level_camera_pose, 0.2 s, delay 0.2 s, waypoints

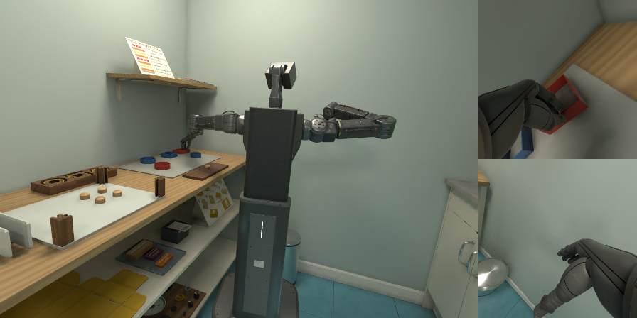R 520 180 1530, 0 100 0, 18 0 98, 81, tips 13 -10 103, 18 89 104, 3 90 105, -11 90 102, -24 88 86. L -369 363 1851, -1 100 0, 91 1 -42, 0, tips 12 -35 104, 20 -44 105, 5 -44 105, -8 -34 50, -18 -33 45. Base. Camera 406, 1 22 98, 100 -6 0
R630545632500600500518500598081t500500500i500500500m500500500r500500500l500500500 L408591713499600500591501458000t500500500i500500500m500500500r500500500l500500500 B500500500

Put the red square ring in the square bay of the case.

L408580706499600500591501458000t505469481i495516491m499516490r500500498l500499498
